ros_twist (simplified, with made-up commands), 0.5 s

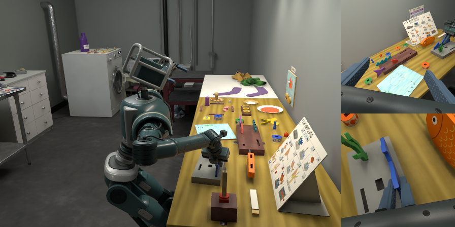R 340 -290 58, 30 50 -82, 85 -52 -1, 11. L 253 327 341, 69 -67 -27, -71 -55 -44, 110. Base. Camera 11 -1471 709, 9 94 -32, 99 -11 -3

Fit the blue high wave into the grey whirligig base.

right_twist: {linear: {x: -0.009, y: 0.000, z: 0.000}, angular: {x: -0.01, y: 0.01, z: -0.07}}
right_gripper: {position: 0.000}
left_twist: {linear: {x: 0.000, y: 0.000, z: 0.000}, angular: {x: 0.00, y: 0.00, z: 0.00}}
left_gripper: {position: 0.110}
cmd_vel: {linear: {x: 0.000, y: 0.000}, angular: {z: 0.000}}
